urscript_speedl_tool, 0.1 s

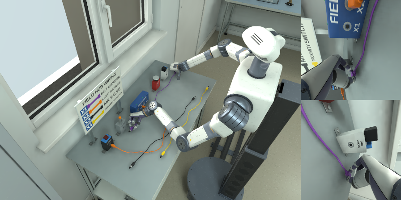R 215 1177 1470, 28 81 52, -88 0 47, 1, tips 15 35 124, 16 58 126, 7 44 65, -10 41 57, -21 41 52. L -127 1180 876, -37 71 -60, 85 0 -53, 1, tips 15 -35 124, 16 -58 125, 6 -44 64, -9 -41 57, -21 -41 52. Base. Camera 1201, 0 72 69, 100 0 0

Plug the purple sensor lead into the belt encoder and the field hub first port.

speedl(in_tool([-0.057, -0.061, -0.109, -0.41, -0.01, -0.56]), a=5) # right
rq_move(255) # right
set_thumb([0.000, 0.000, 0.000]) # right
set_index([0.000, 0.000, 0.000]) # right
set_middle([0.000, 0.000, 0.000]) # right
set_ring([0.000, 0.000, 0.000]) # right
set_little([0.000, 0.000, 0.000]) # right
speedl(in_tool([-0.050, 0.053, -0.075, 0.44, 0.00, 0.46]), a=5) # left
rq_move(255) # left
set_thumb([0.000, 0.000, 0.000]) # left
set_index([0.000, 0.000, 0.000]) # left
set_middle([0.000, 0.000, 0.000]) # left
set_ring([0.000, 0.000, 0.000]) # left
set_little([0.000, 0.000, 0.000]) # left
set_base([0.000, 0.000, 0.00])
